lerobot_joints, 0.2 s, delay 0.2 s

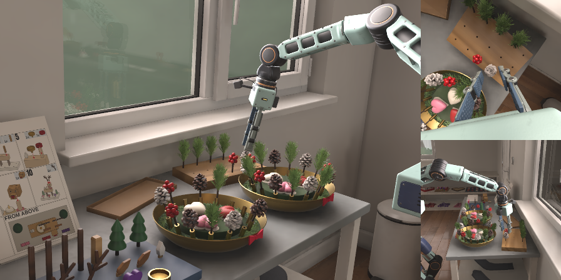R joints 36 67 47 65 -39 58 -39, 689 -108 120, 14 14 -98, 71 -70 0, 44. Torso joints 353. Base. Camera -306 1209 596, 63 -72 -28, -74 -67 6
{"j1.pos": 36.3, "j2.pos": 66.5, "j3.pos": 47.3, "j4.pos": 64.8, "j5.pos": -39.3, "j6.pos": 57.5, "j7.pos": -39.2, "grip.pos": 32, "t1.pos": 353.1, "forward.pos": 0.0, "left.pos": 0.0, "turn_left.pos": 0.0}

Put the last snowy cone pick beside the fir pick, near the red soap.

{"j1.pos": 35.9, "j2.pos": 67.6, "j3.pos": 46.3, "j4.pos": 65.3, "j5.pos": -39.7, "j6.pos": 55.6, "j7.pos": -38.4, "grip.pos": 32, "t1.pos": 353.0, "forward.pos": -0.1, "left.pos": 0.0, "turn_left.pos": 0.0}
